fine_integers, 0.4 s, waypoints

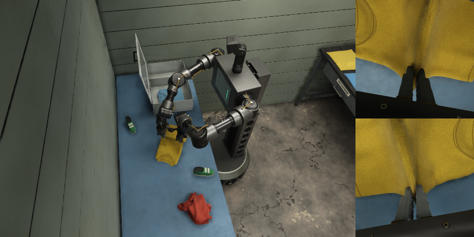R 579 41 83, -4 3 -100, 60 80 0, 7. L 475 120 85, 5 -3 -100, -60 -80 0, 7. Base. Camera 830 1129 1772, -19 -57 -80, -95 31 0
57892,4133,8342,-9788,-29343,-271,683,47488,12023,8453,29681,-9837,816,735,0,0,0

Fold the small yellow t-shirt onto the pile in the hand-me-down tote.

57823,4025,14740,-9906,-29208,-205,660,47477,12147,14791,29589,-10089,816,611,10,0,4
